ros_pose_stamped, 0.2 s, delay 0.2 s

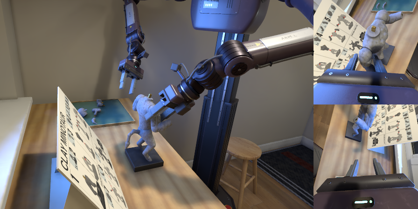R 384 -250 202, 60 35 -72, 80 -28 53, 44. L 527 16 202, 29 -61 -74, -90 9 -43, 47. Base. Camera 1006 368 474, -76 -55 -36, -61 79 8
right_pose: {position: {x: 0.3837, y: -0.2496, z: 0.2023}, orientation: {x: 0.711, y: 0.595, z: 0.369, w: 0.066}}
right_gripper: {position: 0.0438}
left_pose: {position: {x: 0.5270, y: 0.0164, z: 0.2020}, orientation: {x: 0.577, y: -0.733, z: 0.352, w: 0.078}}
left_gripper: {position: 0.0474}
base: {forward: 0.0000, left: 0.0000, turn_left: 0.000}

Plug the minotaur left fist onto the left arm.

right_pose: {position: {x: 0.3629, y: -0.2973, z: 0.1781}, orientation: {x: 0.646, y: 0.671, z: 0.326, w: 0.164}}
left_pose: {position: {x: 0.5109, y: 0.0433, z: 0.2396}, orientation: {x: 0.605, y: -0.703, z: 0.359, w: 0.103}}
left_gripper: {position: 0.0524}
base: {forward: -0.0001, left: -0.0001, turn_left: 0.000}
